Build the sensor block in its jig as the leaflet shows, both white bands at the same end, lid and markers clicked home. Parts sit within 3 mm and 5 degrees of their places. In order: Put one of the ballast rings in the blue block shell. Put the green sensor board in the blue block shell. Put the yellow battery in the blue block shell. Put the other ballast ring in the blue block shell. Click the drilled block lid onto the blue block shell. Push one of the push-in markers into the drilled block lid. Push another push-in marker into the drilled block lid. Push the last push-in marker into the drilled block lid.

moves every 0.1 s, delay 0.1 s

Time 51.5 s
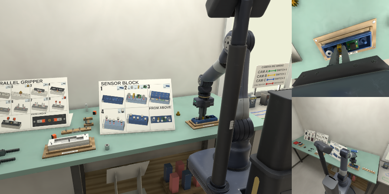C520 R585631531500600500596500528011e597515470

hold
R500501500
hold
hold
R500500500
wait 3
R501500500500500500510
R501500500500500500508
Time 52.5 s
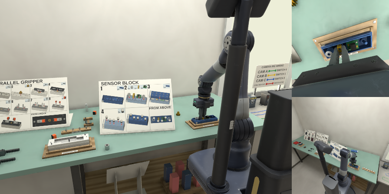C520 R585632531500600500596500528011e597515471

hold
hold
R500494499
R499480499
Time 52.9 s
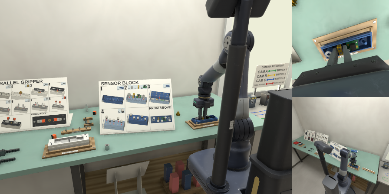C520 R585632531500600500596500528019e597515471

R493468498500500500521
R481463494
R469463491
R461469488
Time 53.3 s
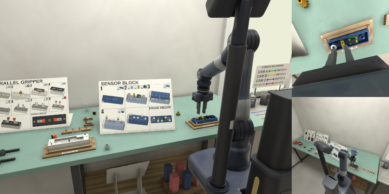C520 R581620529500600500596500528030e598514462

R455475486
R453480484
R452484482
R452490479
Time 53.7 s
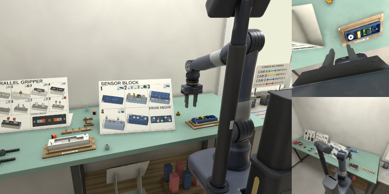C520 R563608523500600500596500528040e599514456

R452497476
R453503474500500500500
R454508473
R454511472
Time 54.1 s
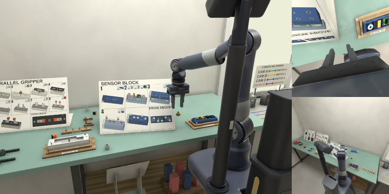C520 R542606513501600500596499528040e596514457

R455512471
R455512472
R455512472
R455513471
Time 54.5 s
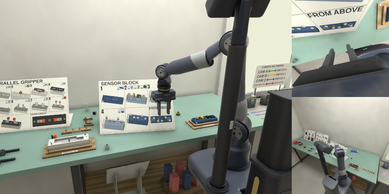C520 R522611500501600500596499528040e587515461

R455512471
R455512472
R455512473500501501500
R454510475
